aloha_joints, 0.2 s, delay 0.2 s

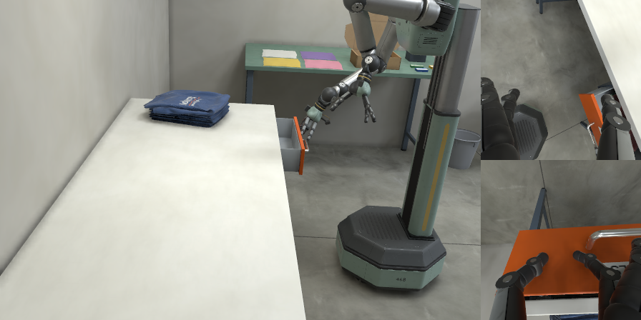R joints 7 19 -46 82 8 -52 -49, 526 -117 724, 52 1 -85, -4 100 -1, 38, tips 0 -29 145, 23 102 129, 0 27 147, -23 103 129. L joints 103 12 -146 136 -76 -32 13, 373 284 964, 33 43 -84, 91 -39 16, 126, tips 0 76 145, 23 -101 130, 0 -74 147, -23 -103 129. Torso joints 860. Base. Camera 799 2296 1625, 1 -91 -41, -100 -4 5
[1.805, 0.201, -2.551, 2.372, -1.319, -0.554, 0.228, 1.00, 0.000, 0.076, 0.145, 0.023, -0.101, 0.130, 0.000, -0.074, 0.147, -0.023, -0.103, 0.129, 0.130, 0.330, -0.809, 1.435, 0.134, -0.901, -0.857, 0.30, 0.000, -0.029, 0.145, 0.023, 0.102, 0.129, 0.000, 0.027, 0.147, -0.023, 0.103, 0.129, 0.860, 0.000, 0.000, 0.000]

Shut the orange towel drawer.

[1.805, 0.201, -2.551, 2.372, -1.318, -0.554, 0.227, 1.00, 0.000, 0.076, 0.145, 0.023, -0.103, 0.129, 0.000, -0.074, 0.147, -0.023, -0.102, 0.130, 0.219, 0.268, -0.772, 1.301, 0.083, -0.868, -0.848, 0.30, 0.000, -0.029, 0.145, 0.023, 0.102, 0.129, 0.000, 0.027, 0.147, -0.023, 0.101, 0.131, 0.860, 0.000, 0.000, 0.000]
